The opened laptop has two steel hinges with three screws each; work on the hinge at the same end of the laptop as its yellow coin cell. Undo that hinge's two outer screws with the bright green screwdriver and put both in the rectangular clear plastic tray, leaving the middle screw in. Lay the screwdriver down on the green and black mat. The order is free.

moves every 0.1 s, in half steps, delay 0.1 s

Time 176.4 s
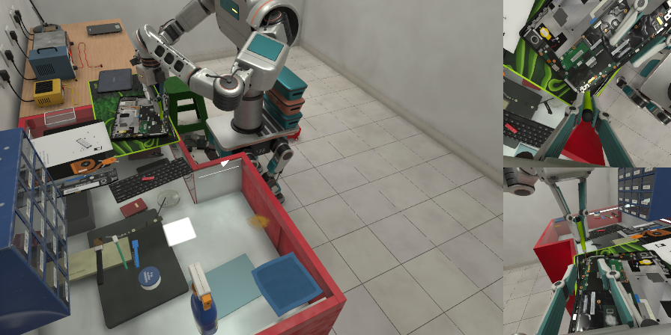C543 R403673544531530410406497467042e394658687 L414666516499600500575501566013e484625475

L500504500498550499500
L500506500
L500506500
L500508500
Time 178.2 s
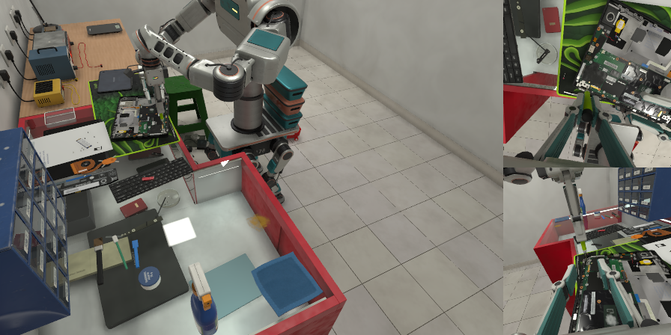C543 R403673545531530410406497467042e394658687 L414667516500600500453500588013e485614472

L501510498500354500500
L501510498500354500500
L501510498500356500500
L501510498500356500500e501472498
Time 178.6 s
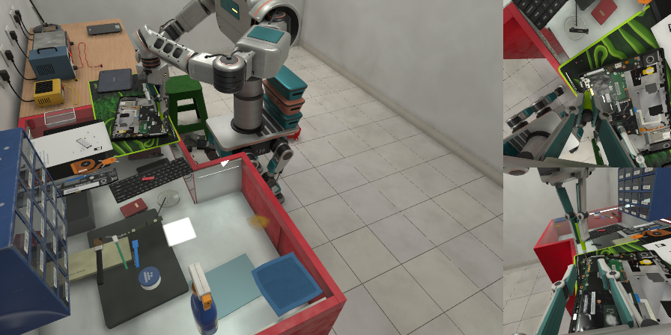C543 R403673545531530410406497467042e394658687 L414667517500600500403500524013e485607471

L501510498500356500500
L501512498500356500500
L501512498500356500500
L501512498500356500500
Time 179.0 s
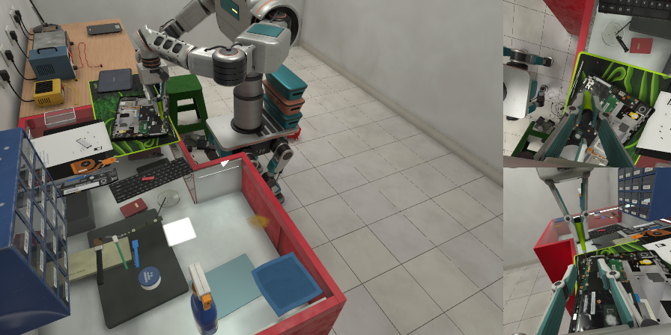C543 R403673545531530410406497467042e394658687 L414667517499600500417499444013e486601471

L501512498501356498500
L501512496501356498500
L501512496501354498500
L501512498500354500500
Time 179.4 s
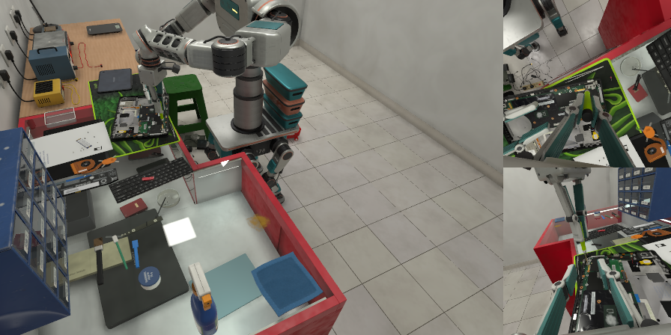C543 R403673545531530410406497467042e394658687 L414667517499600500486500401013e485594471

L501512498501356498500
L501512498501356498500
L501512498501356498500
L503512499500356500500
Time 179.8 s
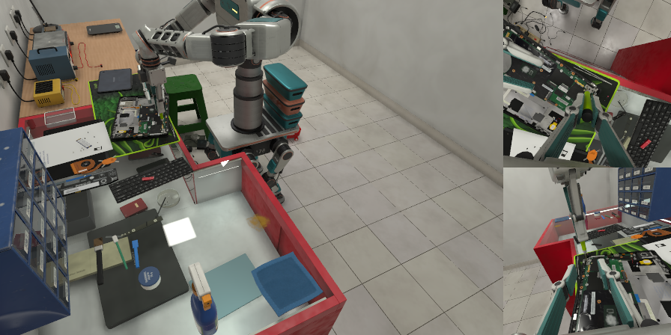C543 R403673545531530410406497467042e394658687 L414667516500600500564500423013e485587473

L503512499500356500500
L503512499500356500500
L503510499500362500500
L501504498500400500500e497460514
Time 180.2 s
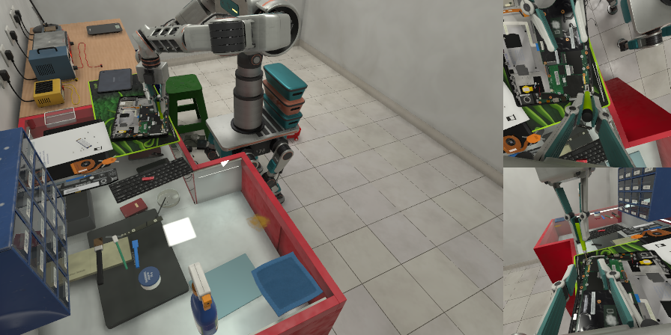C543 R403673545531530410406497467042e394658687 L414667516500600499600501507013e484578475

L501498498500454500500
L501498498501528498500
L501498498501586498500
L500498500500622500500
